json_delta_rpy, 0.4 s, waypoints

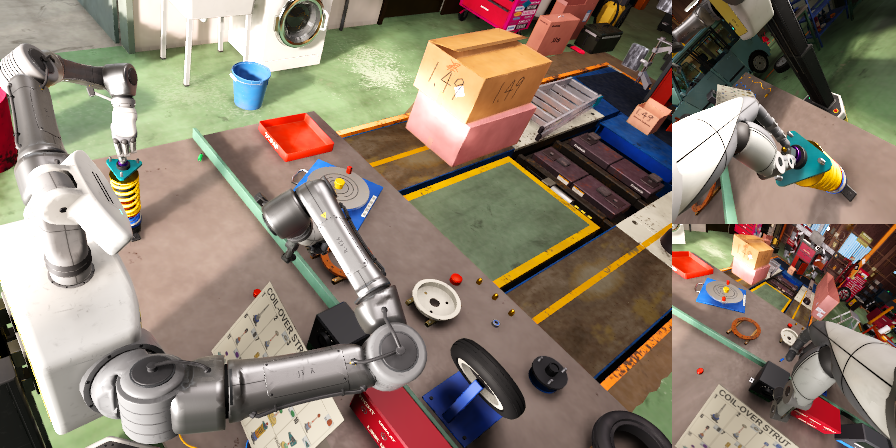R 539 -9 1275, 0 9 -100, 100 3 0, 30, tips 14 19 122, 16 82 123, 7 47 80, -11 43 71. L 362 667 1109, 1 0 -100, 31 95 0, 5, tips 16 -35 134, 18 -64 135, 7 -48 68, -11 -46 60. Base. Camera -42 -613 2171, 54 49 -68, 79 -58 21

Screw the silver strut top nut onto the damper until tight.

{"right": {"position": {"x": -0.6, "y": 0.1, "z": -0.2}, "rotation": {"roll": 0.6, "pitch": 0.0, "yaw": 0.0}, "thumb": {"thumb_x": -0.4, "thumb_y": 0.2, "thumb_z": 0.0}, "index": {"index_x": -0.5, "index_y": -0.2, "index_z": 0.3}, "middle": {"middle_x": 0.0, "middle_y": -0.4, "middle_z": -0.5}, "ring": {"ring_x": 0.0, "ring_y": 0.0, "ring_z": 0.1}}, "left": {"position": {"x": 0.1, "y": 0.3, "z": 0.2}, "rotation": {"roll": 0.0, "pitch": 0.5, "yaw": -48.0}, "grip": 0.00, "thumb": {"thumb_x": 1.0, "thumb_y": -7.3, "thumb_z": -1.9}, "index": {"index_x": 0.6, "index_y": 7.9, "index_z": -2.4}, "middle": {"middle_x": -0.1, "middle_y": 0.5, "middle_z": 0.5}, "ring": {"ring_x": 0.0, "ring_y": 0.2, "ring_z": 0.3}}, "base": {"forward": -0.1, "left": 0.1, "turn_left": 0.0}}
